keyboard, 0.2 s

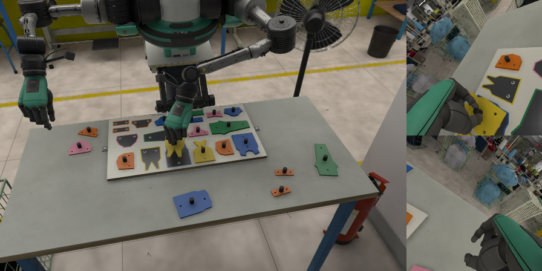R -458 608 723, 0 100 0, 11 0 -99, 13, tips 15 27 125, 15 66 125, 7 44 74, -10 40 66, -21 39 60. L -94 720 765, 0 100 0, 40 0 92, 1, tips 15 -36 125, 16 -60 125, 7 -45 63, -10 -42 56, -22 -41 51. Base. Camera 783, 0 68 74, 100 0 0

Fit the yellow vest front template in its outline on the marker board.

L> a49 f1 s12 q5 x1
